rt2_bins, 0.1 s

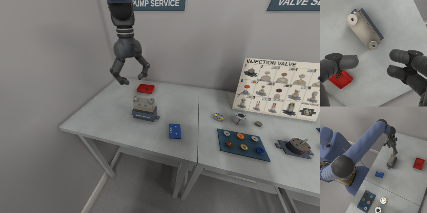R 620 154 224, 0 1 -100, -60 80 0, 49, tips 0 -36 159, 15 35 160, -15 35 161. Base. Head 3 40. Camera 140 2 478, 76 4 -65, 5 -100 0

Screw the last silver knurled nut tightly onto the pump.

0 128 128 134 128 128 138 173 128 128 128 128 128 128 128 128 128 128 128 128 128 128
